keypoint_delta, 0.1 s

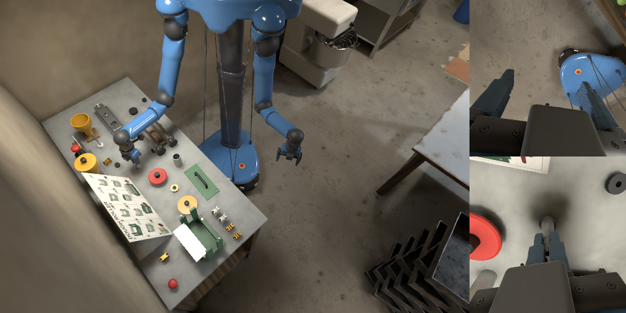R -526 1301 738, 0 100 0, -89 0 46, 10. L 298 1271 732, 0 100 0, -97 0 26, 94. Base. Camera 1380, 1 86 51, 100 -1 0

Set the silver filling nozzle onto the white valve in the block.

R486474518492501504509501494 L500500500 B500500500
